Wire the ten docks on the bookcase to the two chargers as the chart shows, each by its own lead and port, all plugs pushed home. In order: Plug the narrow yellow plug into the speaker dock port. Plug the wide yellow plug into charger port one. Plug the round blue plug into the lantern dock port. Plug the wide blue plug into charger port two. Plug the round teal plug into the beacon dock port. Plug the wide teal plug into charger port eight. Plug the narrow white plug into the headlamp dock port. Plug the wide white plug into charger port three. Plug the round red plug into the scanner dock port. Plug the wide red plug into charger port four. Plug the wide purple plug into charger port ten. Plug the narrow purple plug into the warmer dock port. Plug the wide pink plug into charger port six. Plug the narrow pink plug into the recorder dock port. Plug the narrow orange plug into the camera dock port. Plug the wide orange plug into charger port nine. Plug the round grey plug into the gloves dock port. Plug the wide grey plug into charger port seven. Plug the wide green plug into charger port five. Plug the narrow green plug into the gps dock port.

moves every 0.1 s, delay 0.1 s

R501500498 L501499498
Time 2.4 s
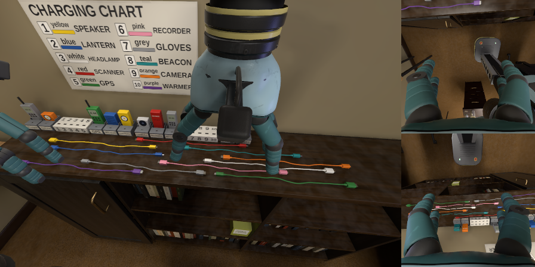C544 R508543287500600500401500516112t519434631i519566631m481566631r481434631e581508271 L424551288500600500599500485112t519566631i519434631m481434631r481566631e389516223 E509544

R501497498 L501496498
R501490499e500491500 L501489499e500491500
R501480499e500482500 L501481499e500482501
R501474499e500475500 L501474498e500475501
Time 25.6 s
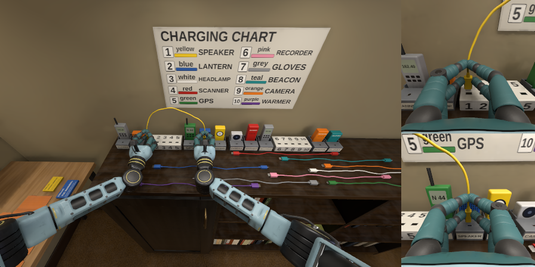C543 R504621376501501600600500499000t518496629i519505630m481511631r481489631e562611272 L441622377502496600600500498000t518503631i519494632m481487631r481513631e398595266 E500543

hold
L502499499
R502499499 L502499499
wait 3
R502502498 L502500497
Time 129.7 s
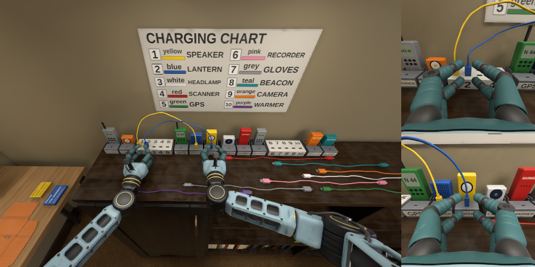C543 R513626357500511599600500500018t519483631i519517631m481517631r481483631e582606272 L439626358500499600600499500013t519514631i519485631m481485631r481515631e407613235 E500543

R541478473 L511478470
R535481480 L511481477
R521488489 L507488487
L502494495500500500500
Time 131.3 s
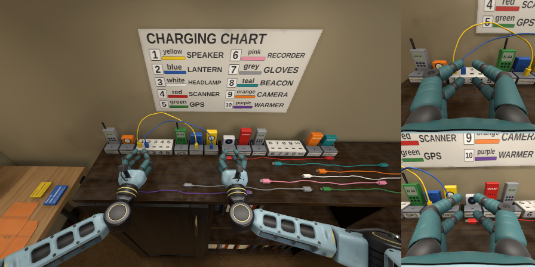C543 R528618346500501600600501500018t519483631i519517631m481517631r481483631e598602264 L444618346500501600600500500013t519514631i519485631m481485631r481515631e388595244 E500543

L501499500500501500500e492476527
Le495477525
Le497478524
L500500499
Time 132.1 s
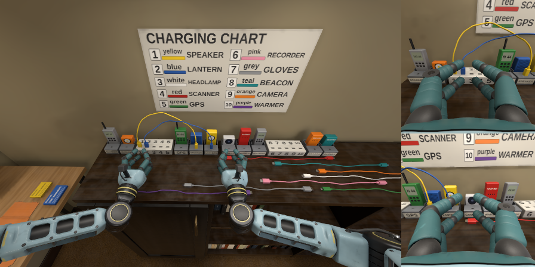C543 R528617346500501600600501500018t519483631i519517631m481517631r481483631e598602264 L443618346501501600600500499013t519514631i519485631m481485631r481515631e384583257 E500543

R509498497502488493500 L499496497498511507500
R514496497503481488500e536469493 L498494497496518511500
R517494498503476485500e540460491 L498493498495522514500
R520495499501474482500 L497494499494525517500
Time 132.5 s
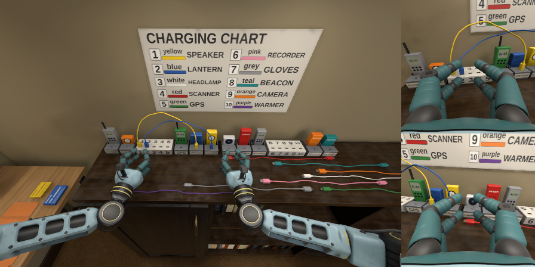C543 R530617345488499599599493512018t519483631i519517631m481518631r481483631e605596262 L443617345512504599599507488022t519519631i519481631m481481631r481519631e381578254 E500543

R521496499499473480500r500499500 L496495499493525518500
R522496499497474479500 L495496500492525519500
R522497500495474478500 L495497500491524519500
R523498500493476478500 L495498500490523520500
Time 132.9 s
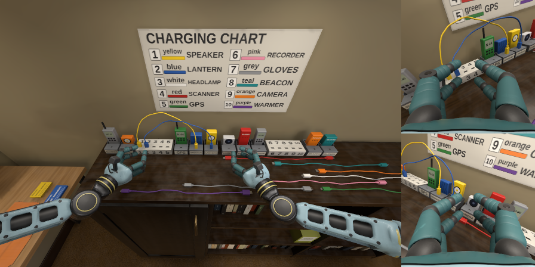C543 R537615345457506590585470543018t519483631i519517631m481518631r481482631e618580257 L443616345539518590587525457023t519519631i519480631m481480631r481520631e376567248 E500543

R523499500491477477500 L495499500489523520500
R523500500489477478500 L496500500489523520500e498487505
R524502501487478477500e505491492 L496501500488522519500e502490510
R525504501484480477500 L496503501486521520500
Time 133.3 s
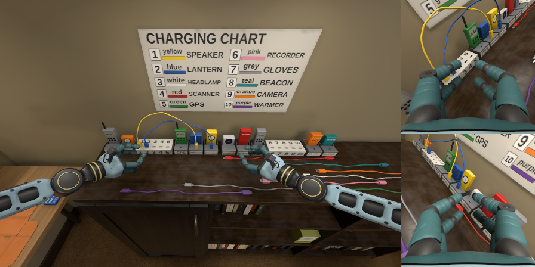C543 R544616345438529572558455568018t519483631i519517631m481518631r481482631e624569252 L441616345556541572563537431023t519519631i519480631m481480631r481520631e374562246 E500543

R525506501483482477500 L495505501485519520500
R523506501481483478500 L495507501484518521500
R521507501480486477500 L496508500483516521500
R519508501479489476500 L497508500482514523500
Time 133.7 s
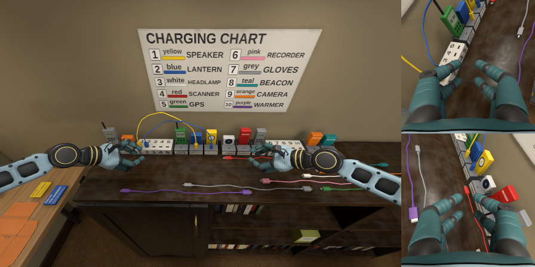C543 R552619345436560547527459587018t519483631i519517631m481518631r481482631e624567254 L440619345558566548534534412023t519519631i519480631m481480631r481520631e376560253 E500543

R518509501479492474500 L498508500482512524500
R516509501480495473500 L498509501483509525500
R514508501482498471500 L499510501484507526500
R511508501484499470500 L500510500485506528500e527493541
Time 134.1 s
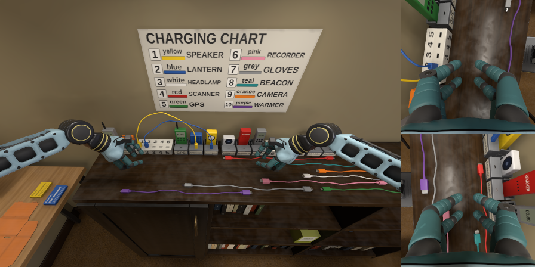C543 R560623345454586521506479598018t519483631i519517631m481518631r481482631e619568264 L438622345541588522510520402023t519519631i519480631m481480631r481520631e381559266 E500543

R509508500486500470500 L500509499487505528500e531492542
R506507500489500473500 L500507499490503525500
R504505500492499478500 L501505499492502520500
R501502499496499486500 L502503498496501512500
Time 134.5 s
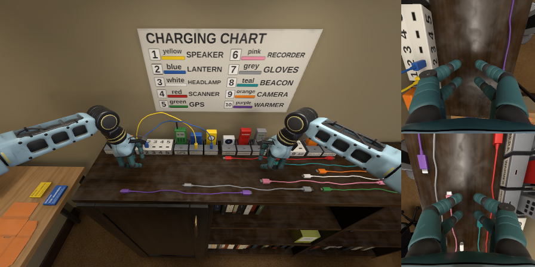C543 R564627345488599504501496600018t519483631i519517631m481518631r481482631e611568276 L437626345511599504500504400023t519519631i519480631m481480631r481520631e390557279 E500543

hold
R499499498 L501501498500500502500
L500500498
hold
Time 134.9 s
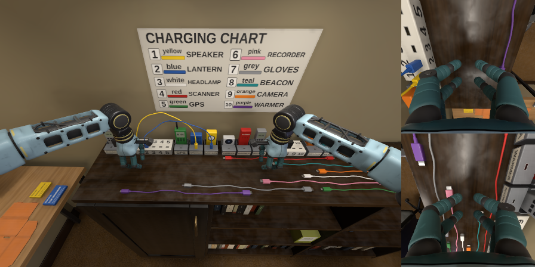C543 R565627344500600500500500600018t519483631i519517631m481518631r481482631e608568280 L437627345500600500499500400023t519519631i519480631m481480631r481520631e394556282 E500543

hold
hold
L500501499
R499500499
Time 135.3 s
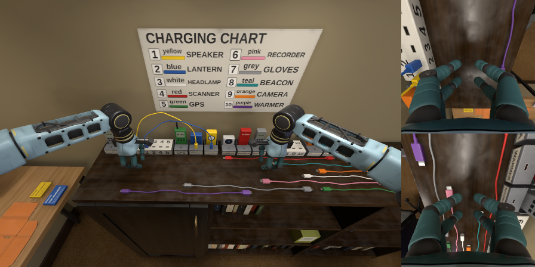C543 R565627345500600500500500600018t519483631i519517631m481518631r481482631e607568280 L437627345499600500499500400023t519519631i519480631m481480631r481520631e394556283 E500543

L500501498
hold
hold
R500499499
hold
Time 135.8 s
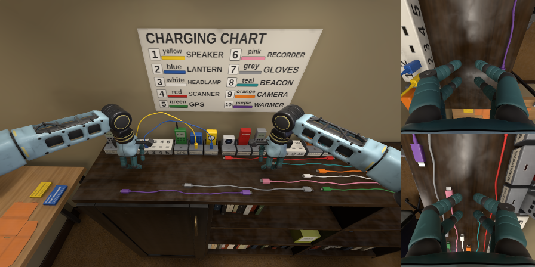C543 R565628345500600500500500600018t519483631i519517631m481518631r481482631e607568280 L437628345499600500499500400023t519519631i519480631m481480631r481520631e394556283 E500543

L500499499 B500498500
B500494500
B500487500
B500480500
B500473500
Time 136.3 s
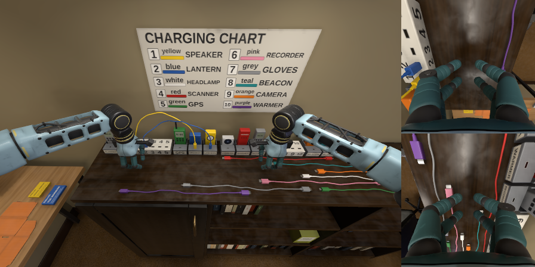C543 R565627345500600500500500600018t519483631i519517631m481518631r481482631e609568280 L437628345500600500499500400023t519519631i519480631m481480631r481520631e396556283 E500543

B500467500
B500462501
B501456501
B501451500
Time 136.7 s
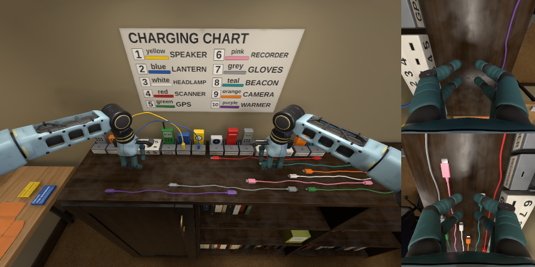C543 R565627345500600500500500600018t519483631i519517631m481518631r481482631e608568280 L437628345500600500499500400023t519519631i519480631m481480631r481520631e395556283 E500543

B500447500
B500443501
B500439501
B500437500
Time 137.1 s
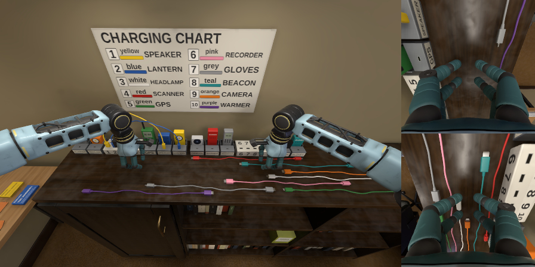C543 R565627345500600500500500600018t519483631i519517631m481518631r481482631e608568280 L437628345500600500499500400023t519519631i519480631m481480631r481520631e395556283 E500543

B500435500
B501434501
B501434501
B501434500
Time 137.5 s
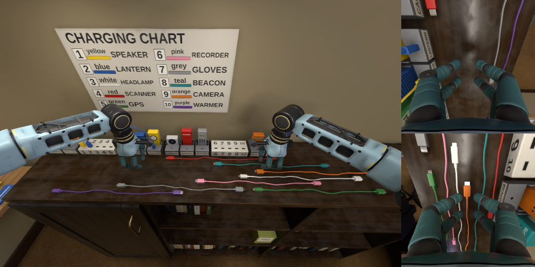C543 R565627345500600500500500600018t519483631i519517631m481518631r481482631e607568281 L437628345499600500499500400023t519519631i519480631m481480631r481520631e394556283 E500543

B500435500
B500437501
B500439501
B501442500
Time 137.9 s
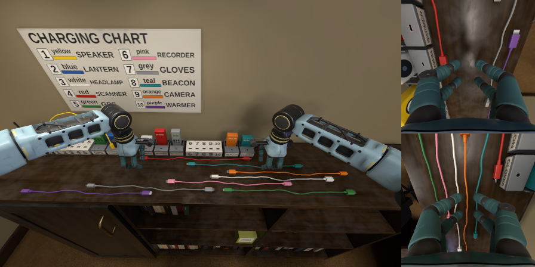C543 R565628345500600500500500600018t519483631i519517631m481518631r481482631e607568280 L437628345499600500499500400023t519519631i519480631m481480631r481520631e394556283 E500543

B501447500
B500451500
B500455501
B500461501
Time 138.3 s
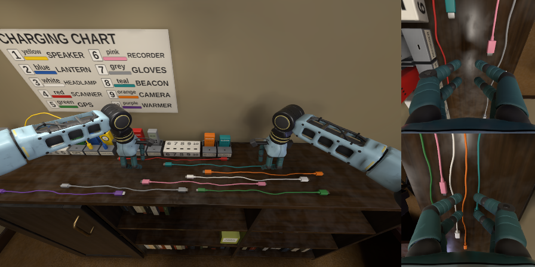C543 R565628345500600500500500600018t519483631i519517631m481518631r481482631e606568280 L436628345499600500499500400023t519519631i519480631m481480631r481520631e394556283 E500543

B500467500
B500473500
B500480500
B500486500
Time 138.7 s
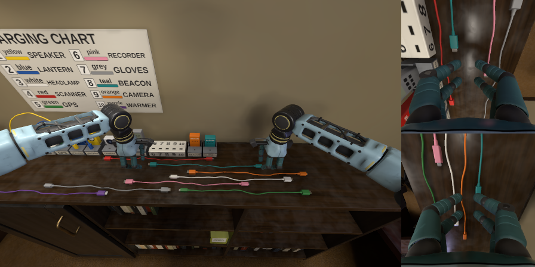C543 R564628345500600500500500600018t519483631i519517631m481518631r481482631e606568281 L436627345499600500499500400023t519519631i519480631m481480631r481520631e393556283 E500543

B500493500
hold
hold
R489504503 L508505503
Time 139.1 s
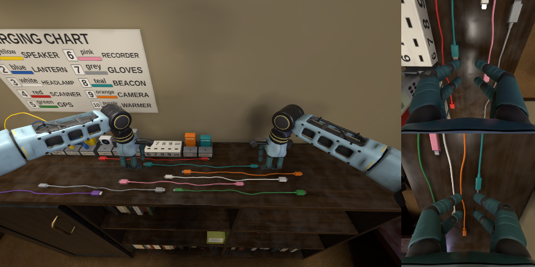C543 R564628345500600500500500600018t519483631i519517631m481518631r481482631e606568280 L436627345499600500499500400023t519519631i519480631m481480631r481520631e393556283 E500543

R481510508 L520510509
R472517514500501499500 L533516516500501500500
R467522516 L539521520
R473523512 L531523515
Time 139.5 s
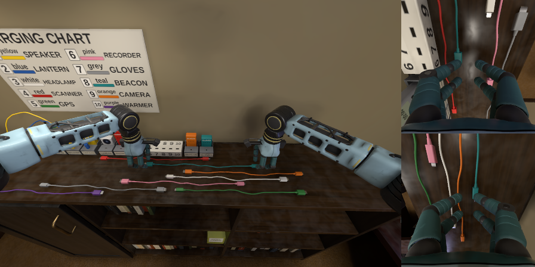C543 R559631348500600500500500600018t519483631i519517631m481518631r481482631e602570285 L443631348499600500499500400023t519519631i519480631m481480631r481520631e400558288 E500543

R484520505 L517521507
R494514500 L506516501
R498509497 L501511498
R500506498
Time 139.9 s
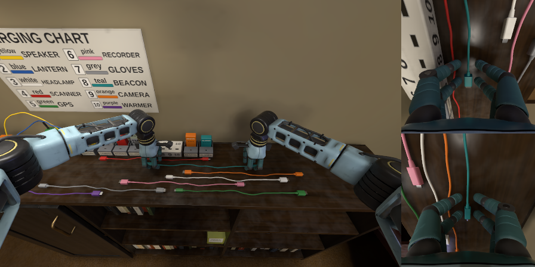C543 R552638351501600500500500600018t519483631i519517631m481518631r481482631e595573288 L451639352499600499498499400023t519519631i519480631m481480631r481520631e408563291 E500543

L500502499
hold
Ri500501500
hold
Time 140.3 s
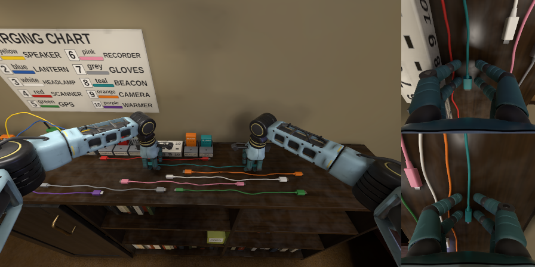C543 R552640351501600500500500600018t519482631i519517631m481518631r481482631e595574289 L451640353499600500498500400023t519519631i519480631m481480631r481520631e408564293 E500543

Rt500505500i500495500m500495500r500505500 Lt500496500i500505500m500505500r500495500
Ri500495500 L500501499
Rm500495500r500505500 Lt500496500i500505500m500505500
R500501499t500505500i500495500m500494500r500505500 Lt500496500i500505500m500505500r500495500
Rt500505500i500495500r500505500 Lt500496500i500505500m500505500r500495500
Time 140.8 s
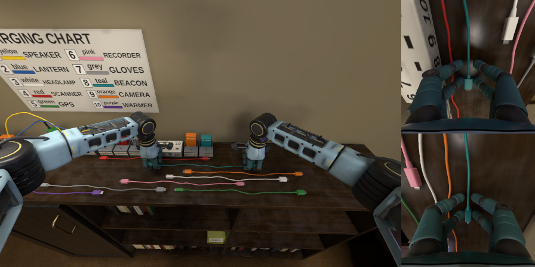C543 R552640351501600500500500600010t519487631i519513631m481514631r481486631e595574289 L451640353499600500498500400014t519515631i519485631m481485631r481517631e408564293 E500543

Rt500505500i500495500m500499500r500501500 Lt500496500i500505500m500501500r500497500
R500501499t500505500i500495500r500500499 Lt500496500i500505500m500499499r500499499
Rt500505500i500495500r500500499 Lt500496500i500505500m500499499r500499499
Rt500505500i500495500 Lt500496500i500505500
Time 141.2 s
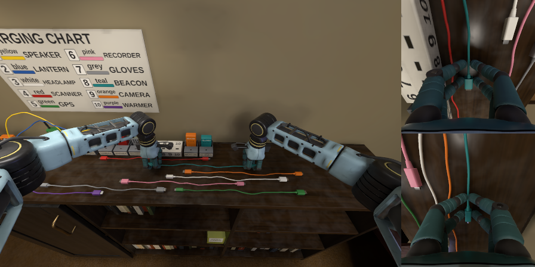C543 R552640351501600501500499600000t519492631i519508631m481513632r481486631e595574289 L451640353499600500498500400004t519510631i519491631m481485631r481517631e408563293 E500543

Rt500506500i500494500 Lt500495500i500505500r500499500
Rt500507499i500493499 Lt500495500i500505500
Rt500508496i500489495m500490496r500509497 Lt500495500i500506500
Rt500519489i500472483m500473486r500526487 L500502499t500494499i500507499
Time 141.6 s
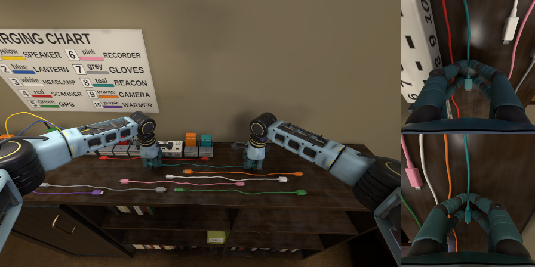C543 R552639351500600501500499600000t519494633i519508633m481513632r481486631e595574289 L451640353500600500498500400000t519507632i519492632m481485631r481517631e408563293 E500543

Rt500528481i500460469m500461474r500538475 Lt500496499i500504499r500498500
Rt500529480i500458465m500459470r500540471 Lt500486493i500520489m500517493r500482493
Rt500529480 Lt500476485i500534476m500532482r500467482
Lt500469479i500542465m500540473r500460472
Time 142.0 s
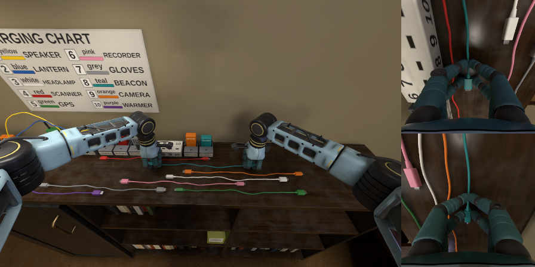C543 R552639352500600501501499600000t519496631i519506632m481510631r481488631e595574289 L451640353500600500498500400000t519507632i519494632m481486630r481514631e408563293 E500543

Lt500471480
hold
hold
R499492498 L501493498
R499482498500500501500 L501483498500500499500
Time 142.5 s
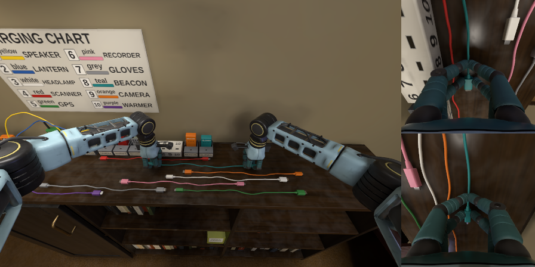C543 R552639351500600501501499600000t519496631i519506632m481510631r481488631e595574288 L451640353500600500498500400000t519504631i519495631m481488630r481514631e408563292 E500543

R500469497503498509500 L501470497502500491500e485487493
R501464495506496518500 L500465496504500482500
R503468493509495526500 L499469494505500475500
R504475491512495529500e537499465 L499476493506500471500
